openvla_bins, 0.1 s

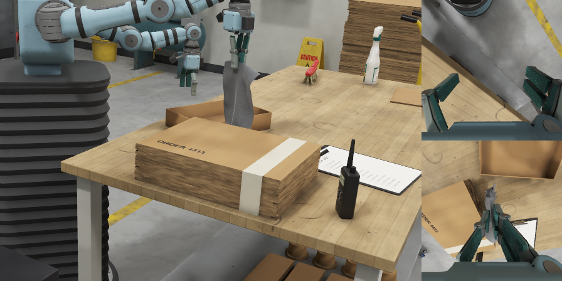R 77 -228 1656, -4 96 28, 74 -16 66, 6. L -85 -195 2221, -7 94 33, -28 -33 90, 120. Camera 588, 6 -94 -33

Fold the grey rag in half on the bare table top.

127 131 127 130 127 130 9 128 128 128 128 128 128 255
